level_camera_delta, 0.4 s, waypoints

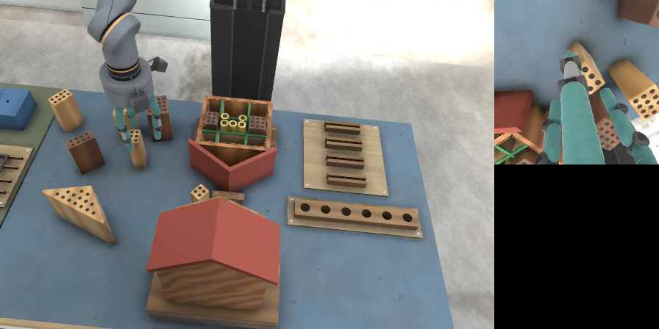R -212 747 609, 0 100 0, -100 0 -4, 64. Base. Camera 1666, 5 81 58, 100 -6 0

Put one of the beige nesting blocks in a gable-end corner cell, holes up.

R500505500500500498475 B500501500
